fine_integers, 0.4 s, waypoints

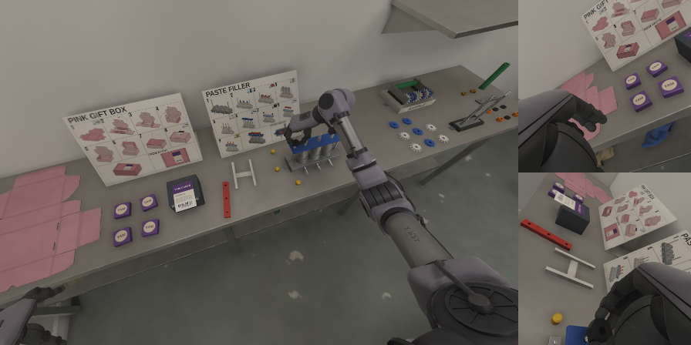R 572 -453 165, 2 -1 -100, 66 75 1, 22, tips 15 28 124, 22 66 125, 5 65 125, -12 42 56, -28 39 51. L 443 359 216, 0 0 -100, -100 0 0, 96, tips 15 12 123, 26 -105 124, 5 -106 125, -16 -106 122, -40 -102 103. Base. Head -34 58. Camera 217 -39 775, 44 -30 -85, -56 -83 0
57163,-45287,16549,11076,29186,-10,2222,1498,2834,12407,2220,6630,12484,500,6483,12524,-1168,4188,5614,-2754,3919,5115,44300,35859,21601,-22213,22215,-1,9600,1503,1196,12309,2592,-10542,12444,500,-10618,12530,-1611,-10633,12169,-3972,-10202,10319,0,0,0,-5922,10105

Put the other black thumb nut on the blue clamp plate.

57167,-45302,15480,11076,29183,-15,737,1597,4107,12056,2125,5988,12325,500,5774,12260,-1151,4152,5631,-2721,3890,5191,44301,35862,21602,-22211,22215,1,9600,1501,1196,12309,2592,-10541,12444,500,-10618,12530,-1611,-10633,12168,-3972,-10202,10319,-14,13,2,-5920,10105
